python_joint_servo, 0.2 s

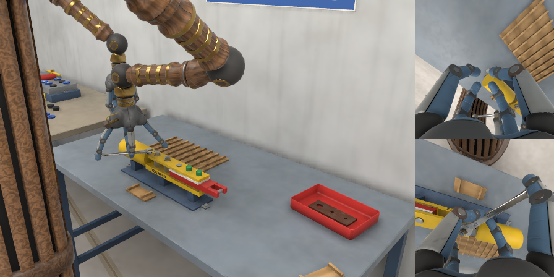R joints 1 56 -105 98 52 -82 40, 385 196 144, 1 0 -100, 43 90 1, 12, tips 0 -15 178, 116 -2 177, 1 16 178, -129 0 171. L joints 66 94 -133 114 73 -49 -126, 513 423 207, 0 0 -100, 100 2 0, 34, tips 0 27 179, 27 0 179, 0 -27 179, -26 0 179. Torso joints 632. Base. Camera -339 -927 735, 65 65 -38, 71 -71 0
right.servo_j([0.026, 0.971, -1.839, 1.719, 0.912, -1.435, 0.700])
right.gripper.move(0.012)
right.move_thumb(0.000, -0.015, 0.178)
right.move_index(0.116, -0.002, 0.177)
right.move_middle(0.001, 0.016, 0.178)
right.move_ring(-0.129, 0.000, 0.171)
left.servo_j([1.154, 1.635, -2.323, 1.985, 1.278, -0.859, -2.206])
left.gripper.move(0.034)
left.move_thumb(0.000, 0.027, 0.179)
left.move_index(0.027, 0.000, 0.179)
left.move_middle(0.000, -0.027, 0.179)
left.move_ring(-0.026, 0.000, 0.179)
torso.move(0.632)
base.move(0.000, 0.000, 0.000)

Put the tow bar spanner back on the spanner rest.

right.servo_j([0.066, 1.022, -1.915, 1.783, 0.934, -1.394, 0.497])
right.gripper.move(0.000)
right.move_thumb(-0.002, 0.005, 0.166)
right.move_index(0.116, 0.000, 0.177)
right.move_middle(0.006, -0.016, 0.155)
left.move_thumb(0.000, 0.027, 0.178)
left.move_index(0.027, 0.001, 0.179)
